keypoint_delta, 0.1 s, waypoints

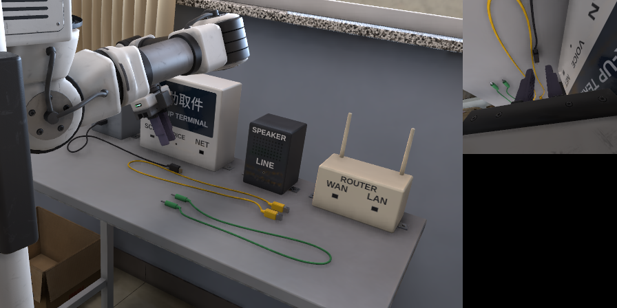R -117 448 1117, 42 90 -10, 38 -7 92, 21. Camera 531, 4 39 92, 100 -10 0

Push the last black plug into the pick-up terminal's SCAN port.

R514514496495500495500501483
